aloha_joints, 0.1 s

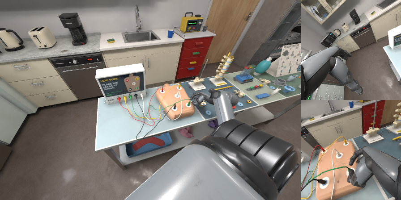R joints -24 18 47 114 60 -71 32, 347 -563 112, 45 55 -70, 61 -76 -21, 4, tips 15 32 107, 25 60 110, 6 45 63, -14 43 57. L joints 88 90 -39 108 95 -97 42, 521 295 598, 0 0 -100, -100 0 0, 96, tips 17 13 122, 29 -106 123, 6 -107 125, -18 -107 121. Torso joints 708. Base. Head -36 47. Camera 114 -46 662, 55 -40 -74, -59 -81 0
[1.533, 1.571, -0.687, 1.885, 1.654, -1.698, 0.733, 1.00, 0.017, 0.013, 0.122, 0.029, -0.106, 0.123, 0.006, -0.107, 0.125, -0.018, -0.107, 0.121, -0.417, 0.314, 0.822, 1.991, 1.039, -1.233, 0.554, 0.04, 0.015, 0.032, 0.107, 0.025, 0.060, 0.110, 0.006, 0.045, 0.063, -0.014, 0.043, 0.057, 0.708, 0.000, 0.000, 0.000, -0.625, 0.828]

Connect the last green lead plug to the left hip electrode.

[1.532, 1.574, -0.686, 1.887, 1.656, -1.696, 0.733, 1.00, 0.017, 0.013, 0.122, 0.029, -0.106, 0.123, 0.006, -0.107, 0.125, -0.018, -0.107, 0.121, -0.444, 0.346, 0.880, 2.080, 1.083, -1.309, 0.624, 0.09, 0.017, 0.030, 0.107, 0.025, 0.063, 0.109, 0.006, 0.045, 0.070, -0.014, 0.042, 0.062, 0.708, 0.000, 0.000, 0.000, -0.624, 0.828]
